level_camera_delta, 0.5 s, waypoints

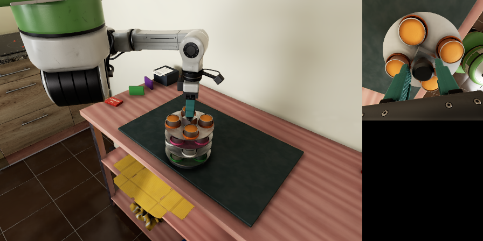R 43 453 682, 0 100 0, -9 0 -100, 45. Base. Camera 684, 1 59 80, 100 -2 0

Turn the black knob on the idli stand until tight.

R500501500500442500500 B500500500
